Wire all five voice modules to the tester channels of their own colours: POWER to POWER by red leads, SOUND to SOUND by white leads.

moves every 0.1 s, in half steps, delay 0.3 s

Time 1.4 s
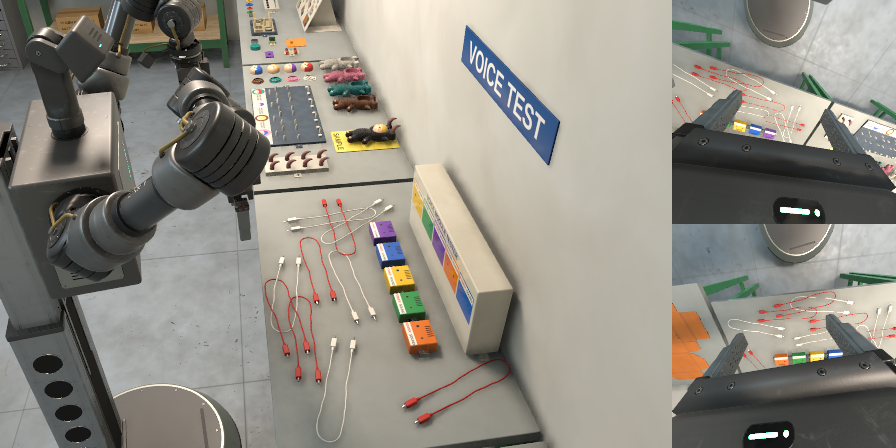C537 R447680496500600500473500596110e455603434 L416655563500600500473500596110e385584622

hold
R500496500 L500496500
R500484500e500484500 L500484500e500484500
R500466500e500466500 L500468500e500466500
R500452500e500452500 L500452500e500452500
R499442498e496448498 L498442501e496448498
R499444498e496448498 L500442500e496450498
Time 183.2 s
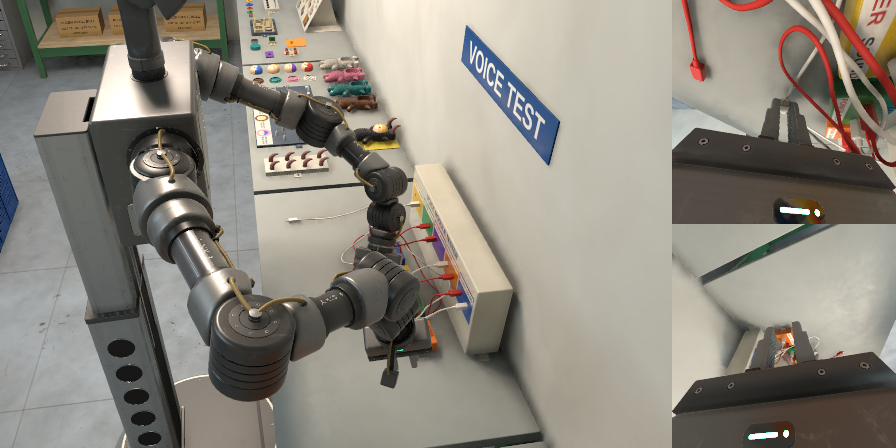C537 R526720439521594528402522501024e467641381 L516761524483583447596501471012e485676595

L526420599511400512500
L536438602505396511500
L541458603497394507500e463494583
L547474601491394504500e460502572
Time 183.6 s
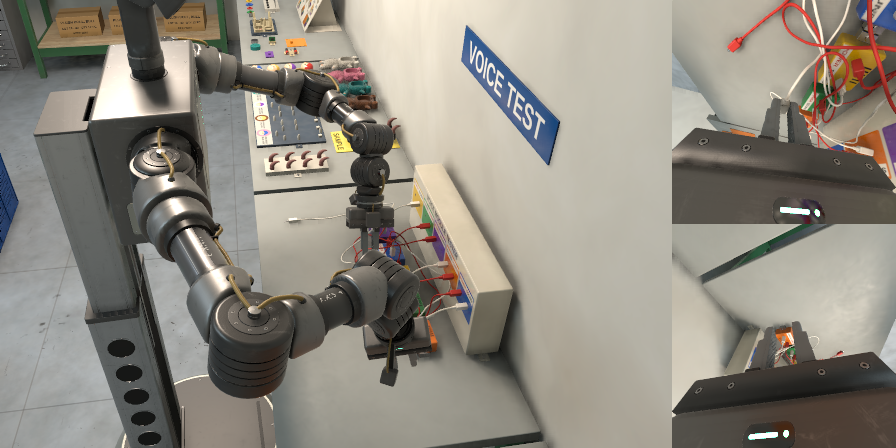C537 R526720439521594528402522500024e467641381 L517740540504588453597508522012e483669621

L553490600483394500500
L559502590476398497500
L566516583470402496500
L571524572468410493500
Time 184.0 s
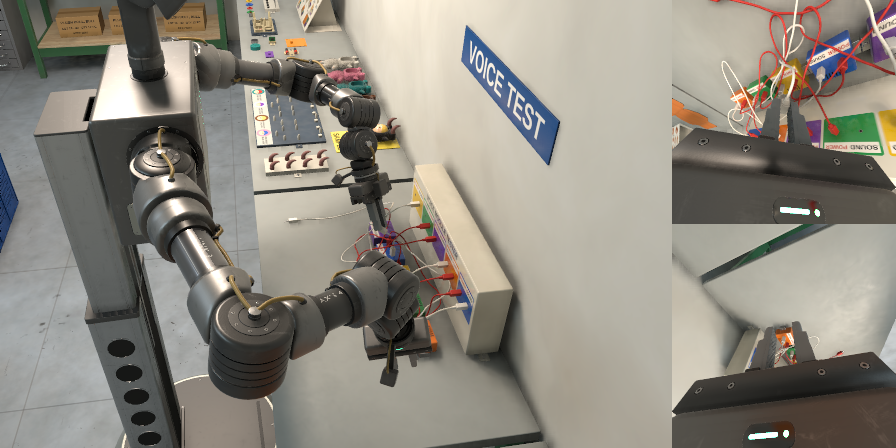C537 R526720439521594528402522500024e467641381 L525732560530588463558514580012e476668638

L565528554471430491500e466544511
L556526534478452493500
L534516517487474495500
hold
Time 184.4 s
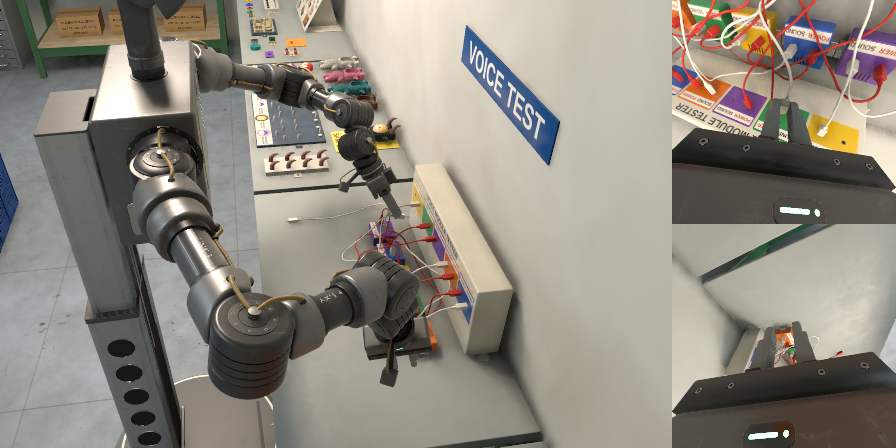C537 R526720439521594528402522501024e467641381 L538736576553581474500531595012e467676646

L502500499
hold
hold
L507502500
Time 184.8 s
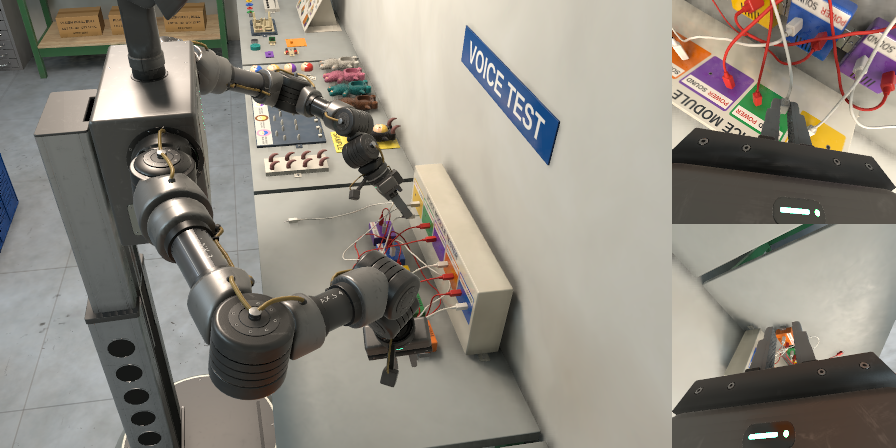C537 R526720439521594528402522500024e467641381 L544738579560577477486539591012e464681646

L514502500
L517502500
L516500501
L516500501
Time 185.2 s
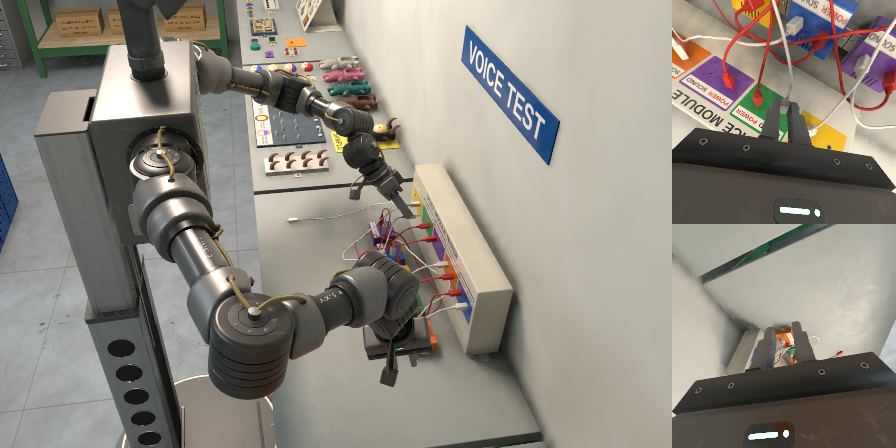C537 R526720439521594528402522501024e467641381 L545739579560577477486538591012e464681646

L516498501
L518498502
L525498504
L530498504
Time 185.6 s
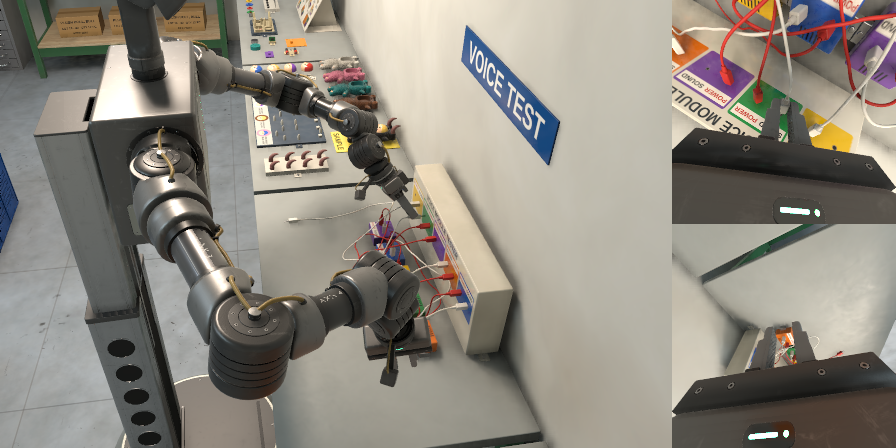C537 R526720439521594528402522500024e467641381 L548739579560577477486538591012e466681644

L532500504
L538500505
L541500506
L539498507
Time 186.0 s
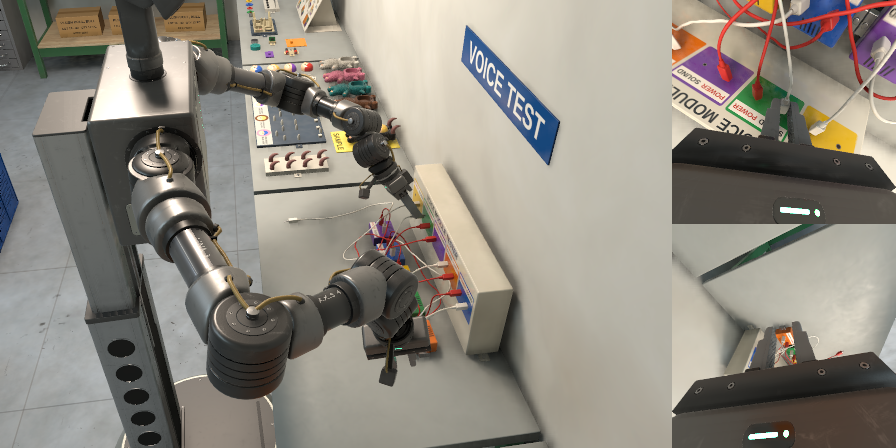C537 R526719439521594528402522500024e467641381 L551739580558578476486538591012e467680643

L536498506
R510506500 L517498500
L498498497
L493498497
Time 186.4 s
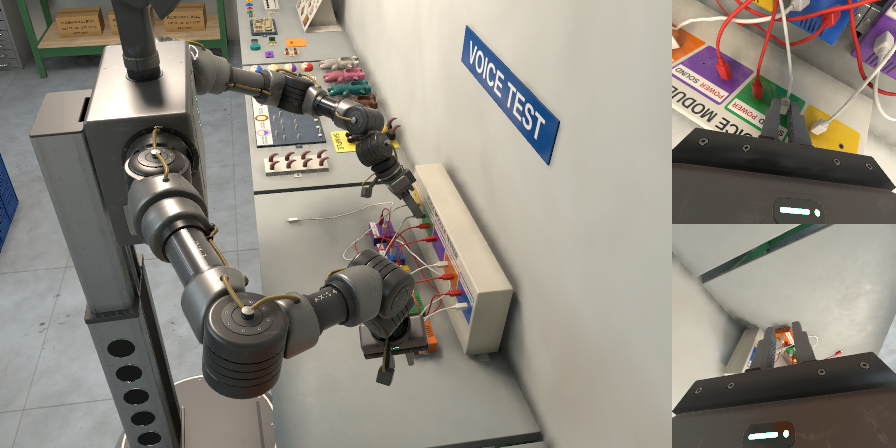C537 R525719439521594528402522500024e467641381 L552739580557579476487538592012e469679641

L493498497
hold
hold
hold
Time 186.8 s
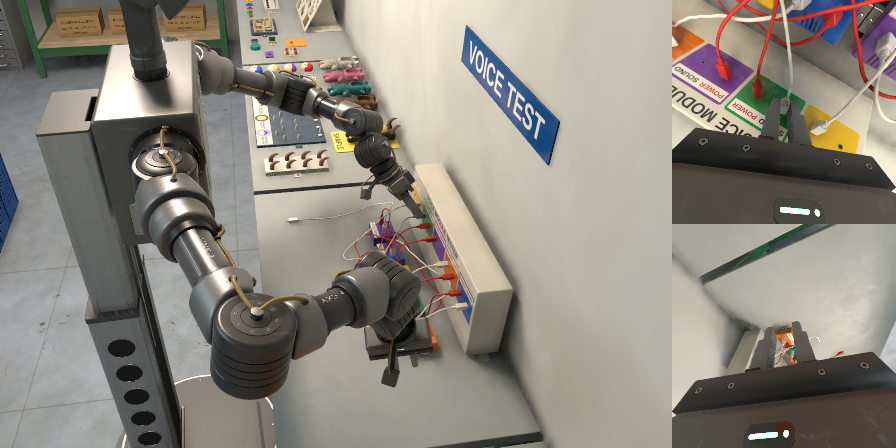C537 R527720439521594528402521501024e467641381 L552739580559577477486538591012e467680643

L493498497500502500512
hold
hold
L493498497500500500500
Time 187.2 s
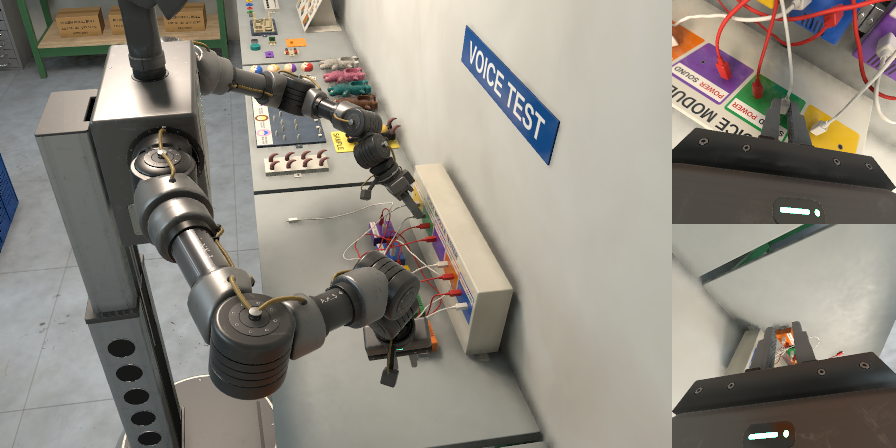C537 R526720439521594528402521501024e467641381 L552739580560577477486538591012e467681643

hold
hold
hold
hold
L491488504e498488511
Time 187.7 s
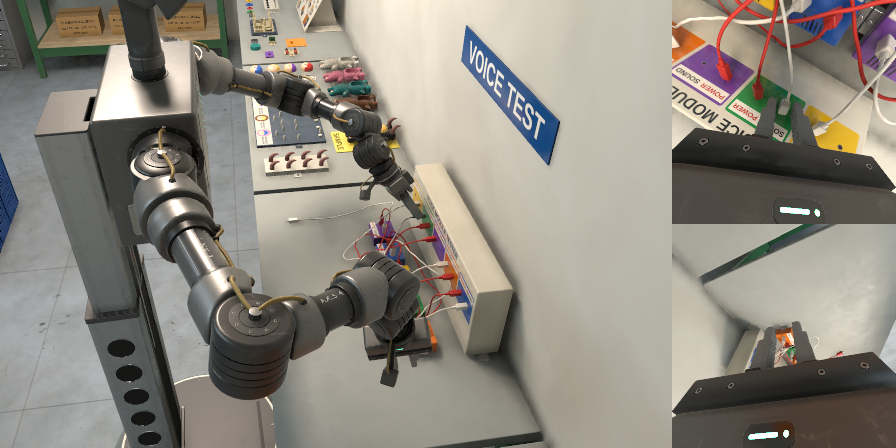C537 R526720439521594528402522501024e467641381 L551739580560577477486538591024e467681643

L468462510501502502500e492476527
L447450501512522504500e499460530
L429462479527552508500e518450512
L423482457538578512500
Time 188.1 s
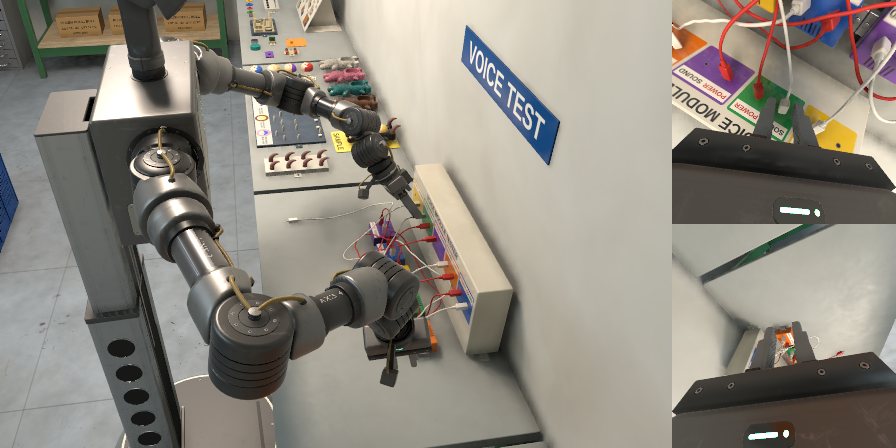C537 R526720439521594528402521500024e467641381 L550737580560577477486538591024e467680643

L418502440539590514500
L416514430535596512500
L412522420529598509500
L409530420520600508500
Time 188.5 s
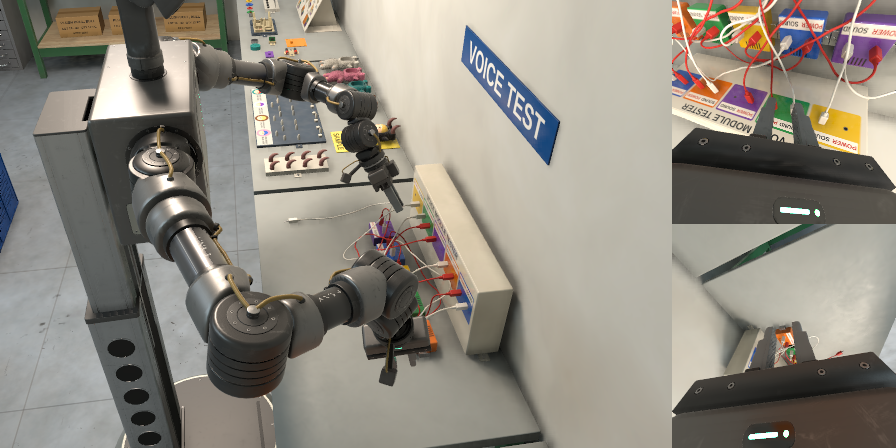C537 R526720439521594528402522500024e467641381 L538731577549583473512524596024e469672647

L409536420512600506500e530498452
L412542420505600504500e527504449
L413546419500600503500
L415552421493600500500
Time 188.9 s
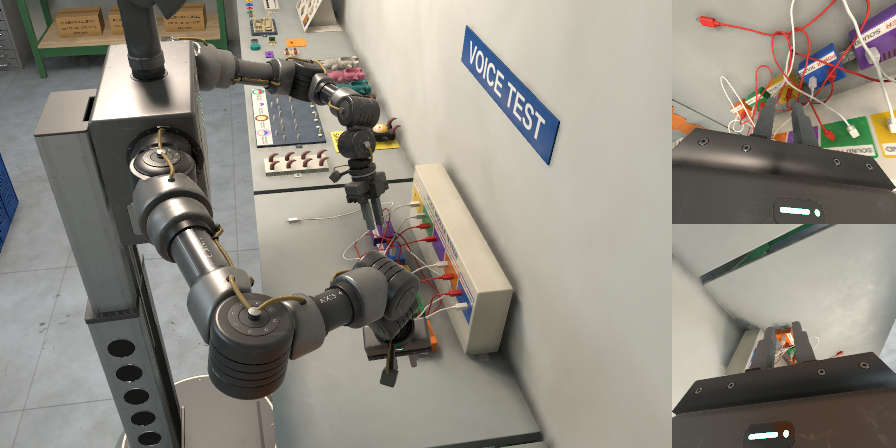C537 R526720439521594528402522501024e467641381 L519735560520592466574508566024e476668639

L420558425486598498500
L428562433480594497500
L438564443476588497500
L454560456475574496500
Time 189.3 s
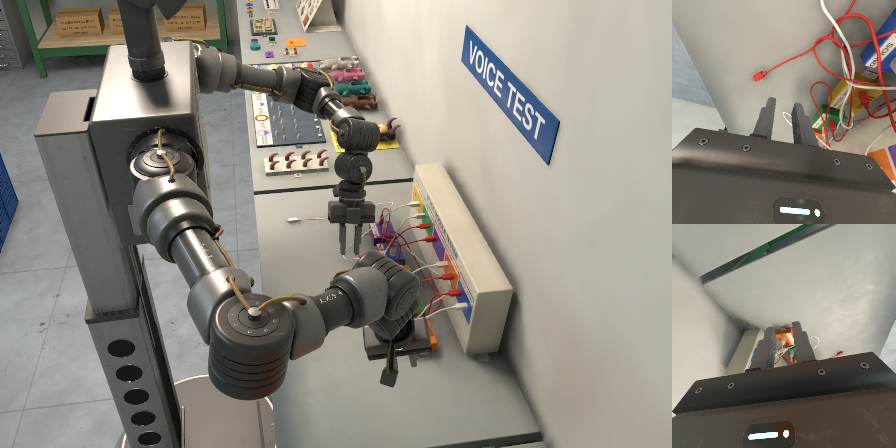C537 R526720439521594528402522500024e467641381 L502745544493591460599509504024e481670628

L470552472478556496500
L485536486485534496500
L493518497493516497500
L497504500
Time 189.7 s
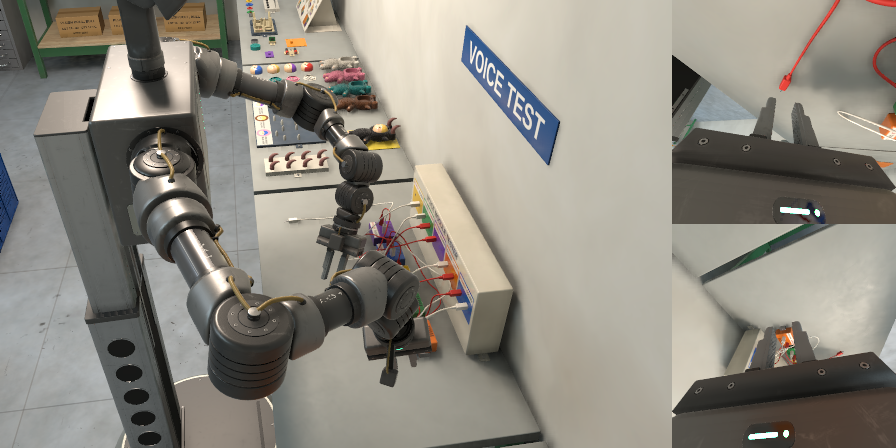C537 R526720439521594528402522501024e467641381 L491757534471585456586503450024e482677616

L500500500500500500500
hold
hold
L498520501
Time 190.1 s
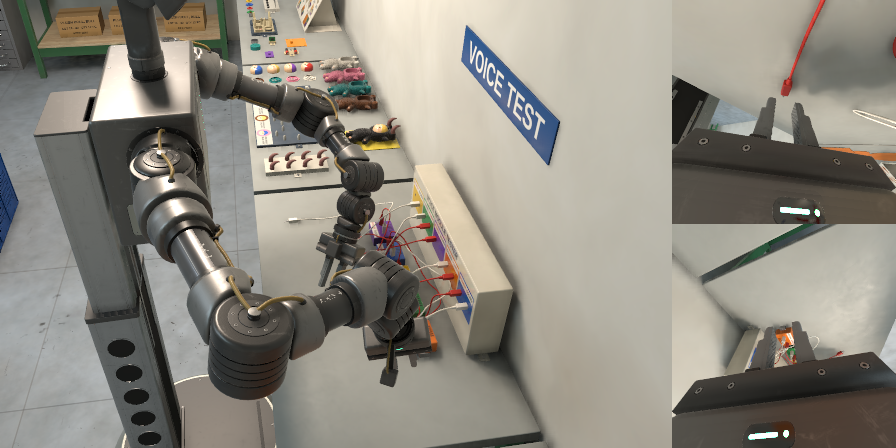C537 R526720439521594528402522500024e467641381 L489761533467583455580500440024e482679612

L498538501500502500500
L498544501
L500532500500500500476
L500518500
L500506500500500500500
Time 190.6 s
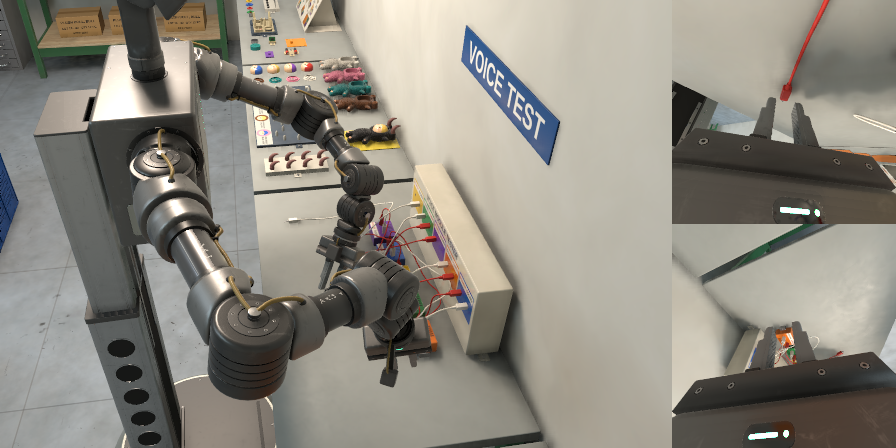C537 R526720439521594528402522501024e467641381 L489764533467583455580500440024e481681610

hold
L501494502
L506464508
L512430521503494500500e513456540
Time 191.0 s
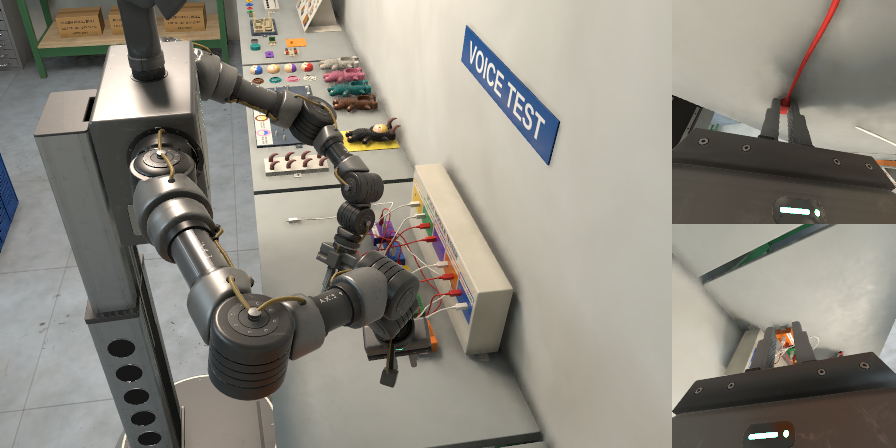C537 R526720439521594528402522501024e467641381 L489769533466583455580500440012e481683608

L528406544513470501500
L540400567525444504500
L553408585530424504500
L560420595528414502500
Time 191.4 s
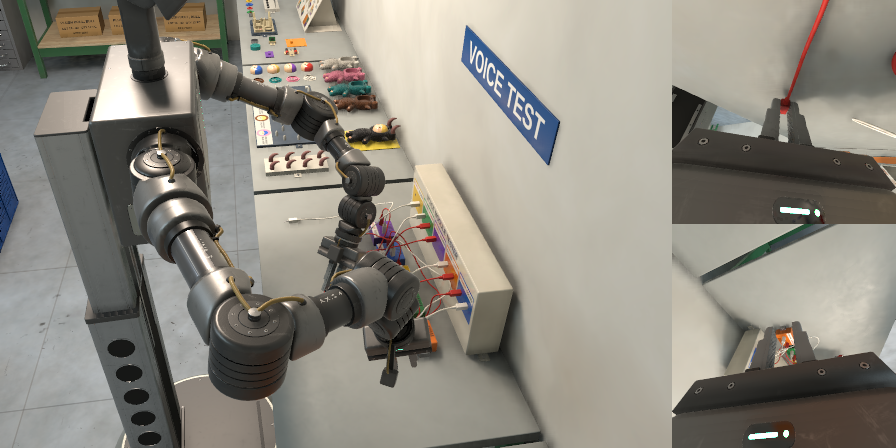C537 R526720439521594528402522501024e467641381 L491762534467583455581500441012e482679612

L564438601526408502500
L570450605520404501500
L572462608513400498500e466472576
L574470612508398494500e462478571
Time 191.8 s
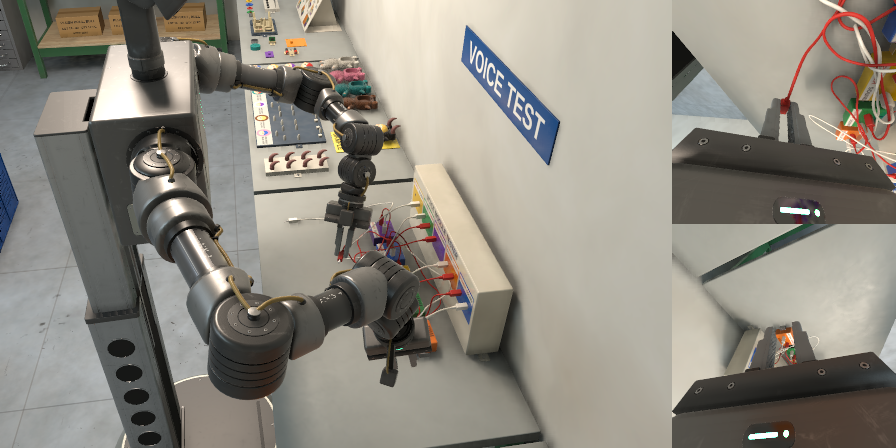C537 R526720439521594528402522500024e467641381 L499746547483590459597508476012e481669629

L575480613499396491500e455492568
L576488611492396489500
L572498606485398486500
L574502597478400483500
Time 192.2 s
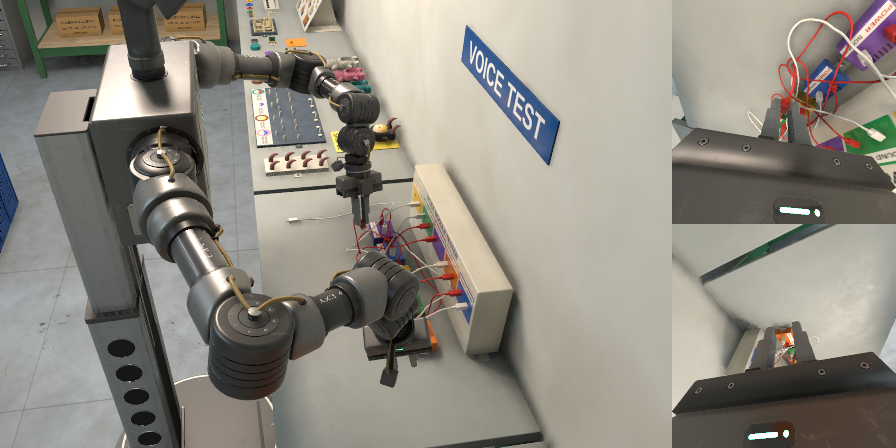C537 R526720439521594528402522501024e467641381 L514736571511594469587506550012e475663643

L570512588473404482500
L565516574471414479500
L557520553475432481500e465540513
L546518534480452485500e480528502
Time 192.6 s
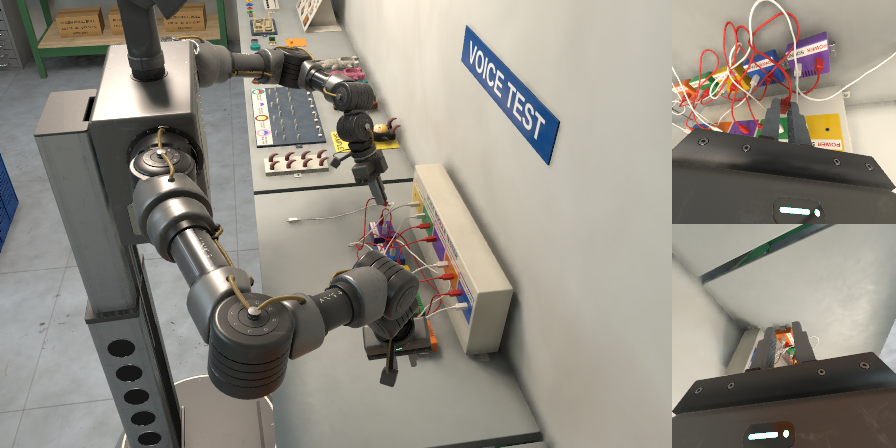C537 R526720439521594528402522500024e467641381 L529735592538590478535508593012e465666655

L528512515487476492500
hold
L502502499
hold
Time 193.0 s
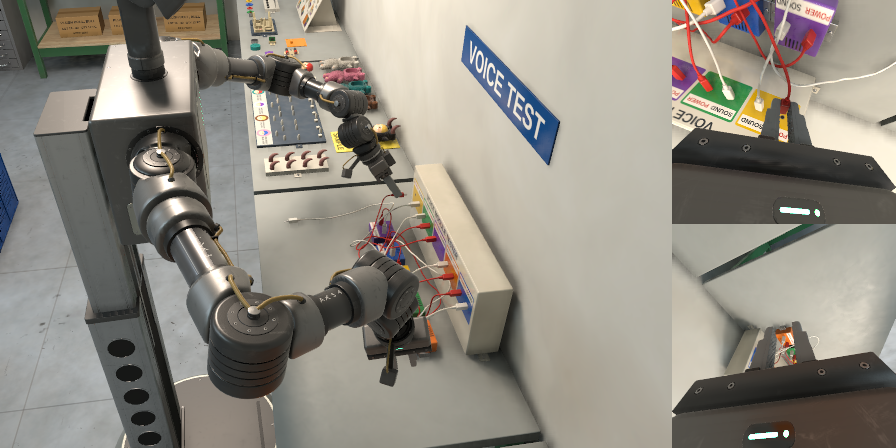C537 R526720439521594528402522501024e467641381 L541738603557581487489524597012e458673658

hold
hold
L502500499
L507500500
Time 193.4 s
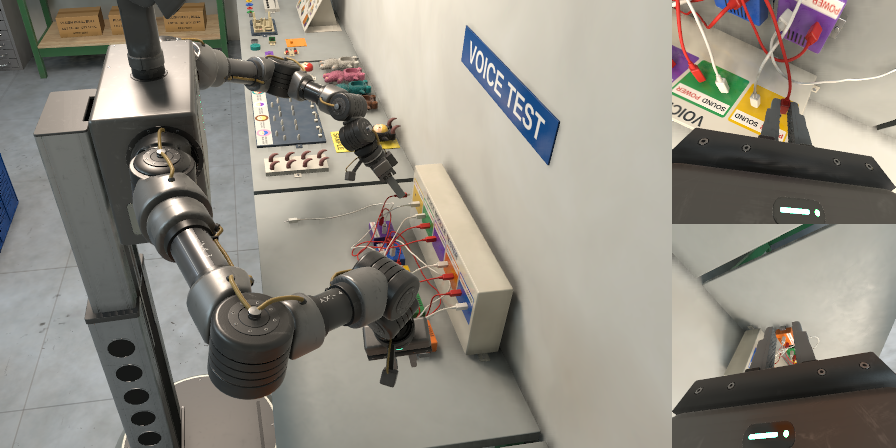C537 R526720439521594528402522501024e467641381 L542739604559580487486526595012e457674658

L513500498
L517500500
L516500501
L514500502
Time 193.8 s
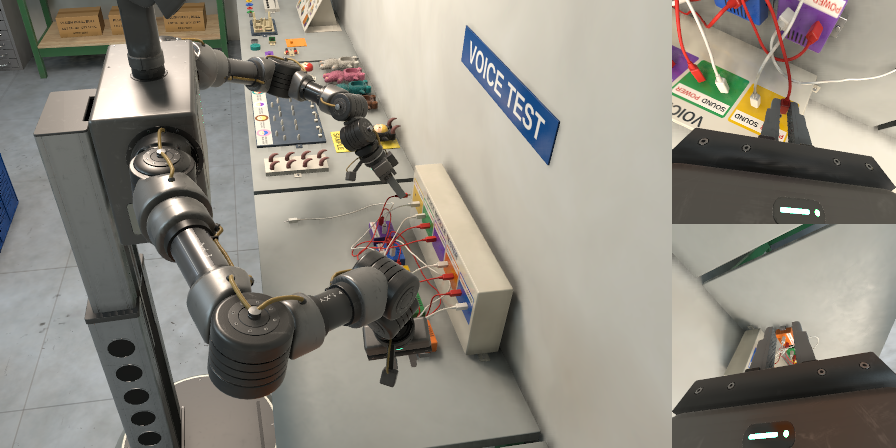C537 R526720439521594528402522500024e467641381 L543739604558580487486526596012e457674658

L514500502
L517500503
L522500504
L527498503
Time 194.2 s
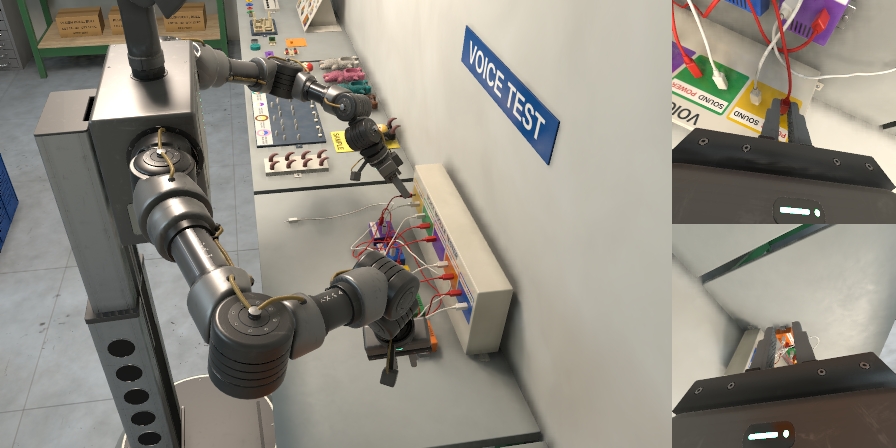C537 R526720439521594528402522500024e467641381 L546739604558580486486526596012e459674656

R503502500 L532498504
L535498505500498497500
L540498504
L541498506
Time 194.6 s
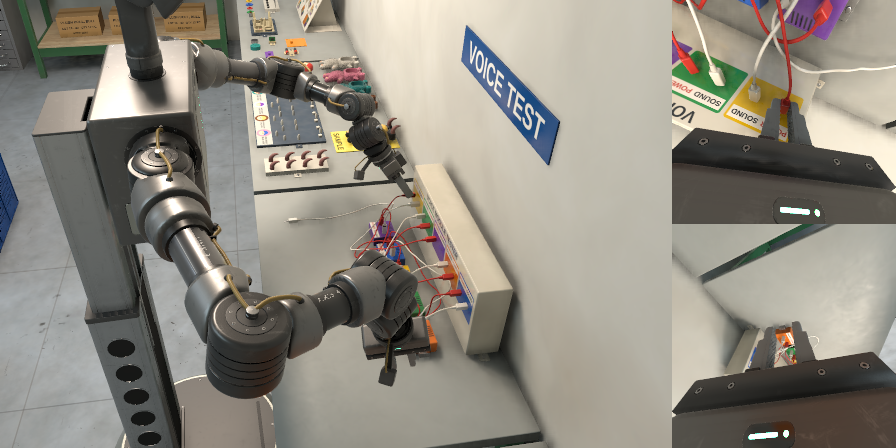C537 R525719439521594528402522500024e467641381 L548739605557581486486526596012e461674654

L537498503
R510506500 L517498500
L496498498
L493498497
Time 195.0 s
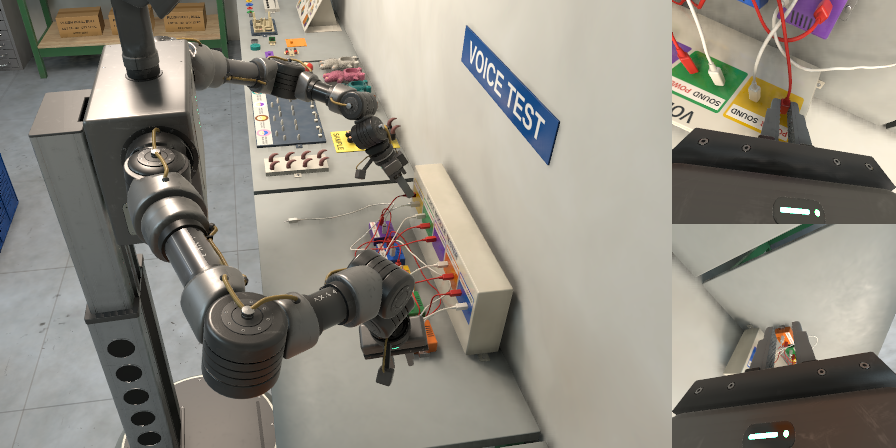C537 R525719439521594528403522500024e467641381 L548739605556582486486525596012e462674653

R501500502 L493498497
hold
hold
R500500500 L493498497
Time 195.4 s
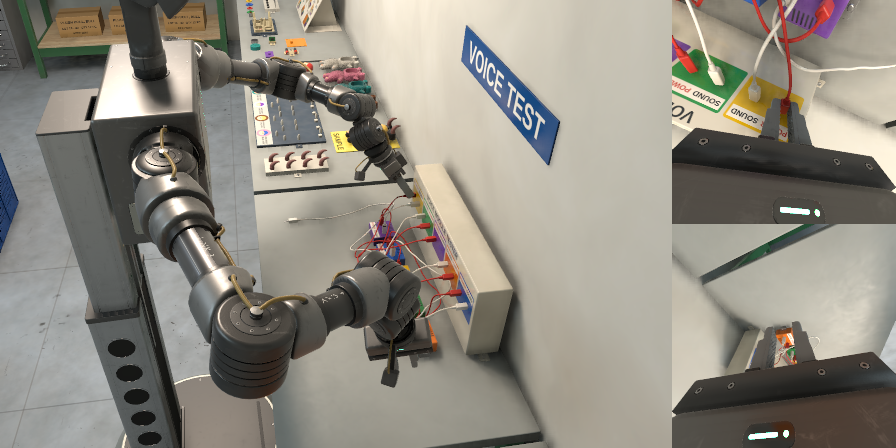C537 R526720439521594528402521501024e467641380 L548739605558580487486526596012e460674655

hold
hold
R497498500 L493498497500500500512
hold
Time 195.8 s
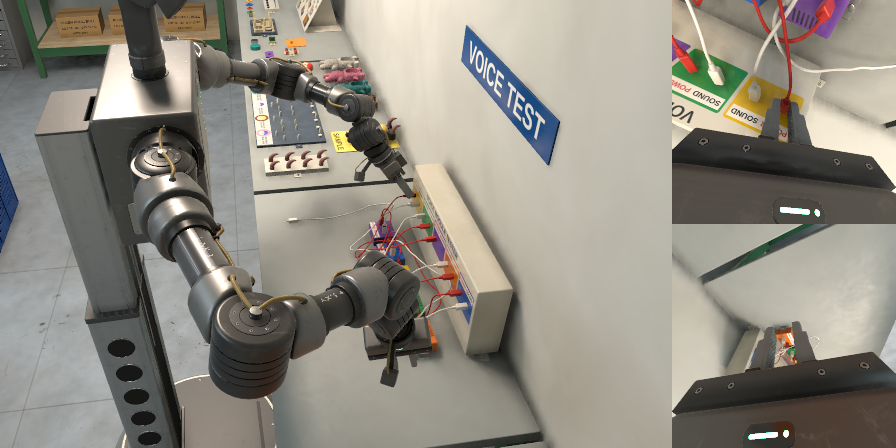C537 R526720439521594528402521501024e467641381 L548739605559580487486526596012e460675655

R497498500
hold
L490486503501502502500
L469462508501504502500e490472527
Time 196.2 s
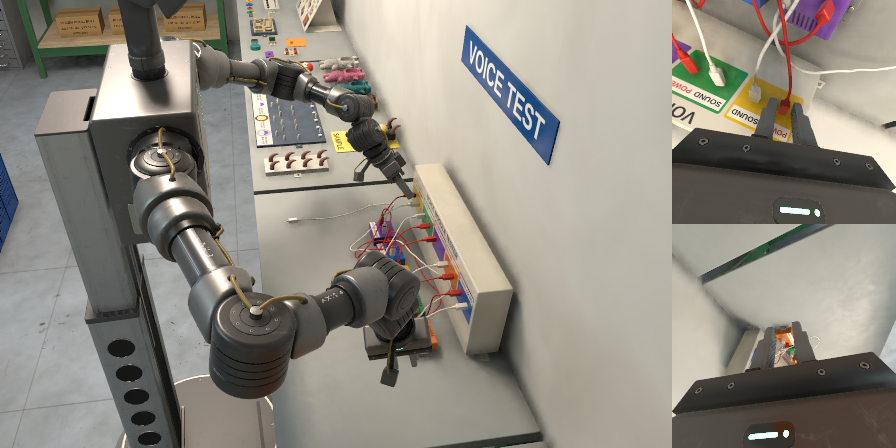C537 R526720439521594528402522501024e467641381 L548739604559580487486526595024e460675655

L446452511513522505500
L429466511533550511500
L422486511546574516500
L416504510550586519500
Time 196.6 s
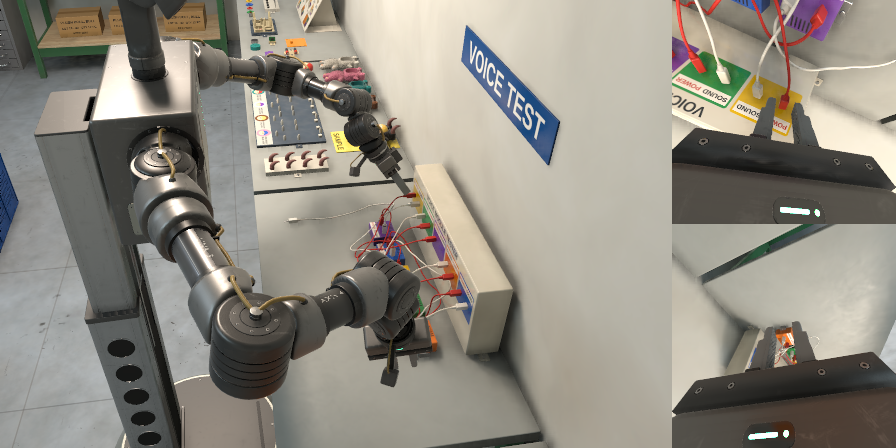C537 R526720439521594528402521500024e467641381 L545736605558580487487525596024e459673657

L413518512547590521500
L408526511541594523500
L406530513535596522500e499476508
L403532512529596521500e495478511
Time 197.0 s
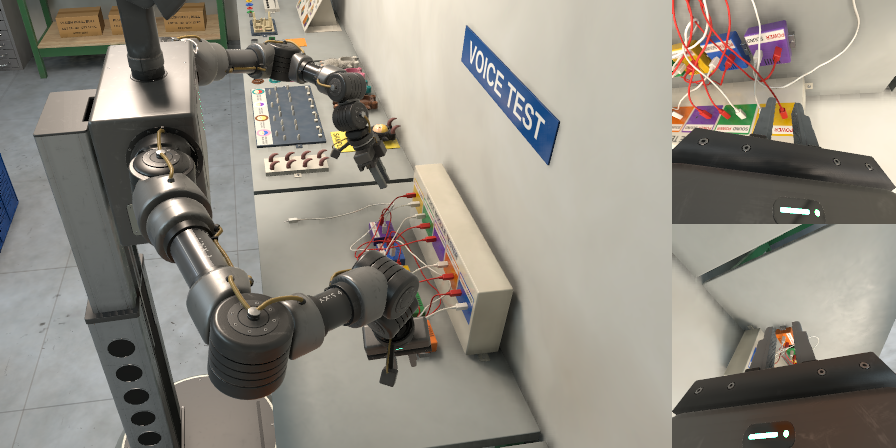C537 R526720439521594528402522500024e467641381 L528732607543589487534497594024e458664662

L403534512524598520500
L402538511518598522500e497484507
L402540511513600522500e501482504
L403540512508600521500e501490502
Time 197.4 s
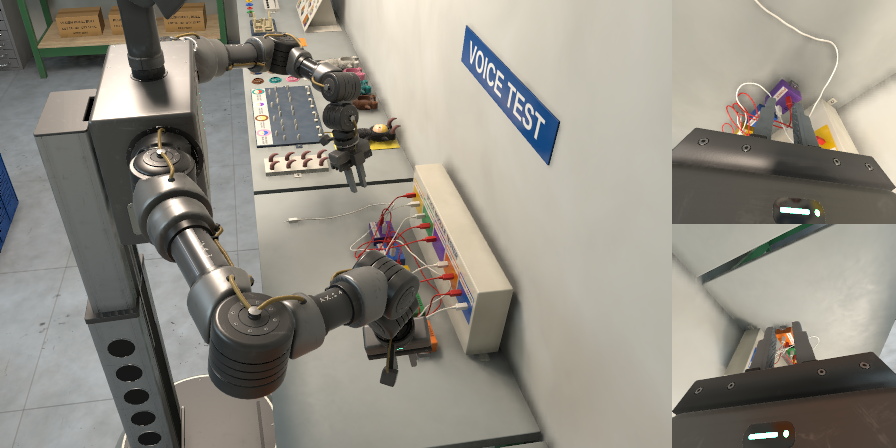C537 R526720439521594528402522501024e467641381 L510738610522597488585487551024e458659664

L406542513502600520500
L409542510498600521500
L414540510491598521500e510496493
L416540510485600523500e515494490
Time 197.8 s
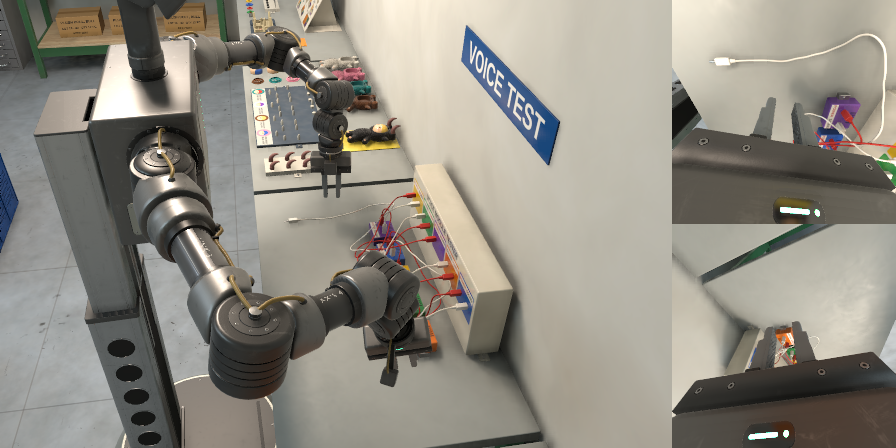C537 R526720439521594528402522501024e467641381 L491746612499599489599499485024e457656665

L428538509481596521500
L439536507478590521500
L452534505478576518500
L466532504480558514500
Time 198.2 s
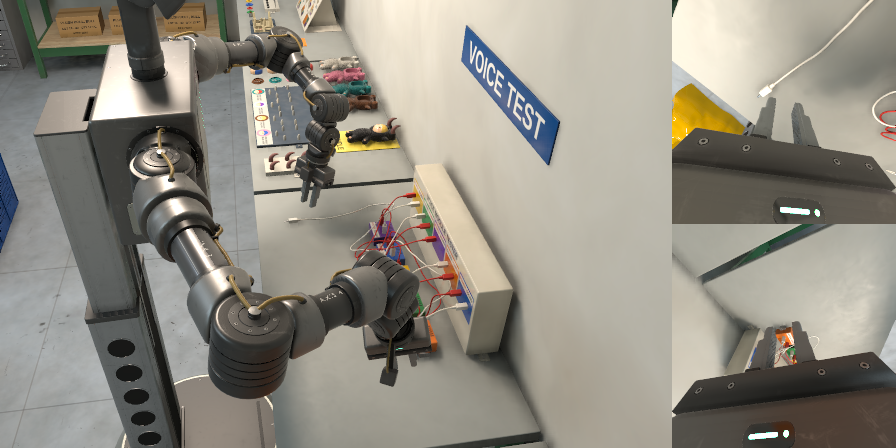C537 R526720439521594528402522500024e467641381 L474754614477597490567508427024e458657664

L482524503487538509500
L493512500493518505500
hold
hold
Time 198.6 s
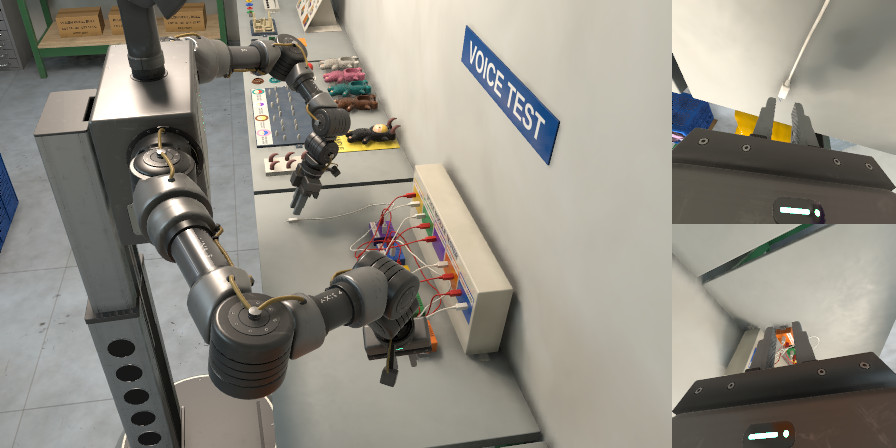C537 R526720439521594528402522501024e467641381 L465760615462592491525501403024e461661660

hold
L500518503500502500500
L501536504500504500500
L500542503
L501532502500502500476
